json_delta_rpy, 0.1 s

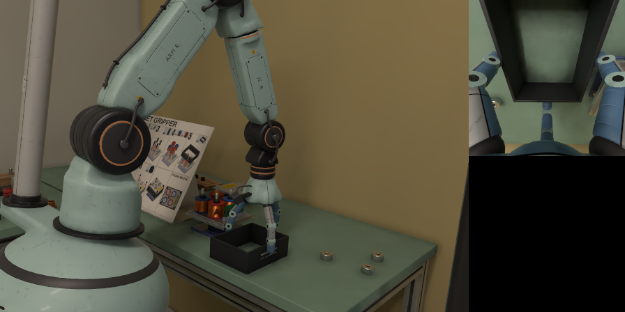R 339 -74 47, 2 -1 -100, 50 87 0, 115, tips 0 -74 147, 65 40 146, -40 23 147. Base. Camera -477 -728 472, 72 66 -22, 68 -73 5

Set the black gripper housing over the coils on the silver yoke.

{"arm": {"position": {"x": -0.1, "y": -0.1, "z": 6.9}, "rotation": {"roll": 0.0, "pitch": 0.0, "yaw": -0.2}, "grip": 0.68}}
